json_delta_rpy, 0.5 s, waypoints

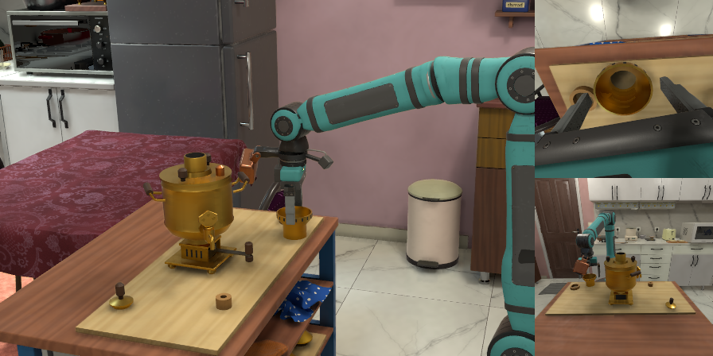R 556 -271 78, 0 0 -100, 17 99 0, 110. Camera 589 1465 722, 2 -95 -31, -100 -1 -3

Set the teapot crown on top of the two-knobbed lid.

{"arm": {"position": {"x": -0.4, "y": 0.2, "z": -7.8}, "rotation": {"roll": 0.0, "pitch": 0.0, "yaw": -0.5}, "grip": 0.64}}
